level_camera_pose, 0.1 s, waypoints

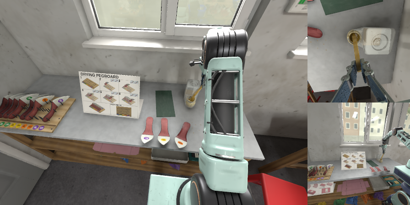R 331 548 641, 19 98 3, -7 -1 100, 13. Base. Head 6 49. Camera 762, 0 75 66, 100 0 0
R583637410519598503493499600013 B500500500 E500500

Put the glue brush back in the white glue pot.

R582632410524597502494499600010 B500499500 E499500
